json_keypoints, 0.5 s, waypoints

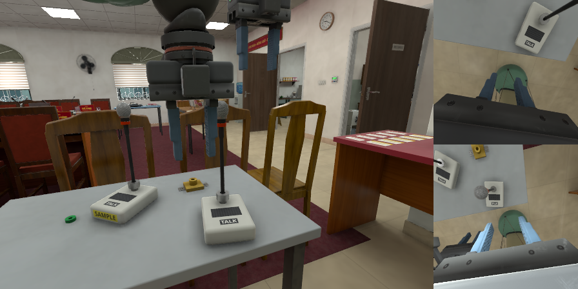R 601 44 368, 0 0 -100, 8 -100 0, 55. L 499 198 234, 0 0 -100, 0 -100 0, 38. Camera 205 247 316, 93 -27 -25, -28 -96 -3
{"right": {"points": [600.5, 44.4, 488.2, 597.9, 81.5, 368.2, 604.2, 7.1, 368.3]}, "left": {"points": [499.3, 197.8, 354.4, 499.2, 168.9, 234.4, 499.1, 226.8, 234.4]}}

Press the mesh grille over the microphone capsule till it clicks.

{"right": {"points": [599.5, 43.3, 488.0, 596.4, 80.1, 367.9, 602.6, 5.7, 368.2]}, "left": {"points": [499.8, 198.0, 353.8, 499.7, 169.0, 233.8, 499.7, 226.9, 233.8]}}
